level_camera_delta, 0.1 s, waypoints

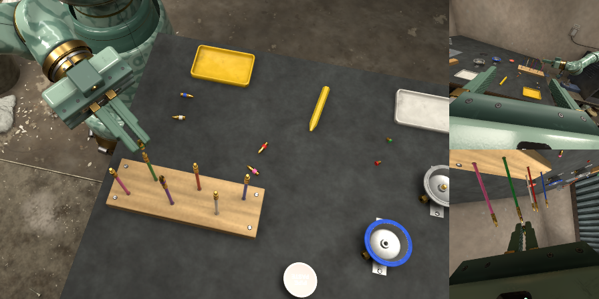R -115 479 222, 66 23 -71, 74 -4 67, 7. L 149 387 624, -19 10 -98, -98 -6 19, 110. Camera 627, 0 92 40, 100 0 0

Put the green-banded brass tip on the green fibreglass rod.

R498502498496500501499 L500499499
